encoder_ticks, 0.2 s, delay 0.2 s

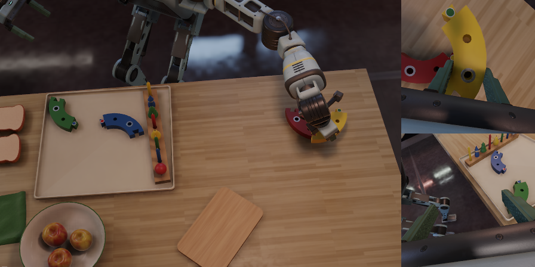R joints 86 48 -24 114 -62 88 -38, 440 -169 243, -11 82 -56, 99 15 2, 110. L joints 122 79 -90 43 -113 97 107, 335 826 84, -34 24 -91, 59 81 -1, 51. Torso joints 310. Base. Camera 1291 867 1464, -48 -25 -84, -43 90 -2
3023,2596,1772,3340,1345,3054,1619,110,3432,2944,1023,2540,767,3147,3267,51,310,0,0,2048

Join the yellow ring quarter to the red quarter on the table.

3024,2595,1772,3340,1345,3055,1620,110,3390,2924,1018,2484,794,3103,3259,43,310,0,0,2048
